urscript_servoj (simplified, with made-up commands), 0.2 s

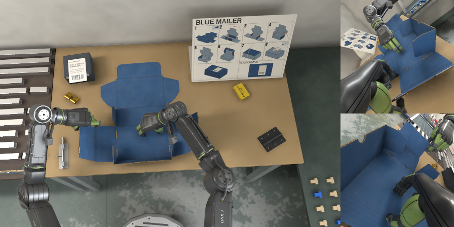R joints 76 7 -72 49 101 -75 -64, 558 30 17, 1 0 -100, -16 99 0, 49, tips 16 13 124, 24 77 125, 6 76 125, -10 41 61, -21 40 55. L joints 54 39 -23 68 91 -95 -65, 543 279 65, 4 -17 -98, -20 97 -17, 29, tips 16 -16 107, 16 -78 108, 6 -44 74, -10 -40 66, -21 -39 60. Torso joints 297. Base. Camera 176 -85 1290, 35 3 -94, 8 -100 0
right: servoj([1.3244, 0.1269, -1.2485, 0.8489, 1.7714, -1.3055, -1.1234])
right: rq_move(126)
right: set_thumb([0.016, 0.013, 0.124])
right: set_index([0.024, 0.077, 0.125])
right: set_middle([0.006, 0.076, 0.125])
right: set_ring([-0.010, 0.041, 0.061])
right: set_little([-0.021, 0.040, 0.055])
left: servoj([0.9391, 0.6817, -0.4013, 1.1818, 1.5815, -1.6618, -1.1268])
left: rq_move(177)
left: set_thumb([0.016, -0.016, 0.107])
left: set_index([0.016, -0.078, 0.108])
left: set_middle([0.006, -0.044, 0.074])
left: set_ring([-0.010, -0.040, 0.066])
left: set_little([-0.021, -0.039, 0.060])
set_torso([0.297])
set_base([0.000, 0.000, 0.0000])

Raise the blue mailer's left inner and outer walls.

right: servoj([1.2926, 0.1251, -1.2520, 0.8300, 1.7696, -1.2898, -1.1554])
right: rq_move(166)
right: set_thumb([0.016, 0.019, 0.124])
right: set_index([0.024, 0.076, 0.125])
right: set_middle([0.006, 0.077, 0.126])
right: set_little([-0.021, 0.040, 0.056])
left: servoj([0.9870, 0.6513, -0.4146, 1.2067, 1.5715, -1.6731, -1.0533])
left: rq_move(178)
left: set_thumb([0.017, -0.017, 0.107])
left: set_middle([0.007, -0.044, 0.075])
set_base([0.000, 0.000, -0.0002])
